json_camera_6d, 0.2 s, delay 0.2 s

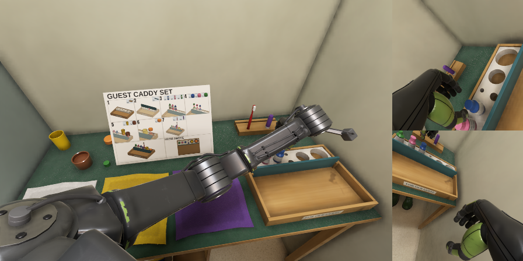R 510 277 308, 2 75 66, 28 -64 72, 42, tips 15 18 124, 21 75 125, 4 75 125, -12 76 122, -28 78 109. L 332 42 642, -4 68 73, -37 67 -64, 36, tips 15 -21 124, 21 -72 125, 4 -72 125, -12 -73 122, -28 -74 109. Base. Head 30 42. Camera 609, 0 -74 -67
{"right": {"position": [0.510, 0.277, 0.308], "rotation": [-0.960, -0.169, 0.223, 0.280, -0.636, 0.719], "gripper": 0.042, "thumb": [0.015, 0.018, 0.124], "index": [0.021, 0.075, 0.125], "middle": [0.004, 0.075, 0.125], "ring": [-0.012, 0.076, 0.122], "little": [-0.028, 0.078, 0.109]}, "left": {"position": [0.332, 0.042, 0.642], "rotation": [0.929, 0.295, -0.222, -0.367, 0.672, -0.643], "gripper": 0.036, "thumb": [0.015, -0.021, 0.124], "index": [0.021, -0.072, 0.125], "middle": [0.004, -0.072, 0.125], "ring": [-0.012, -0.073, 0.122], "little": [-0.028, -0.074, 0.109]}, "base": [0.000, 0.000, 0.000], "head": [0.522, 0.734]}

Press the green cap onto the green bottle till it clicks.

{"right": {"position": [0.510, 0.277, 0.309], "rotation": [-0.960, -0.170, 0.223, 0.280, -0.636, 0.719], "gripper": 0.042, "thumb": [0.015, 0.017, 0.124], "index": [0.021, 0.075, 0.125], "middle": [0.004, 0.076, 0.125], "ring": [-0.012, 0.076, 0.122], "little": [-0.028, 0.078, 0.109]}, "left": {"position": [0.303, 0.035, 0.648], "rotation": [0.944, 0.263, -0.201, -0.329, 0.678, -0.658], "gripper": 0.036, "thumb": [0.015, -0.021, 0.124], "index": [0.021, -0.073, 0.125], "middle": [0.004, -0.072, 0.125], "ring": [-0.012, -0.073, 0.122], "little": [-0.028, -0.075, 0.109]}, "base": [0.000, 0.000, 0.000], "head": [0.519, 0.734]}
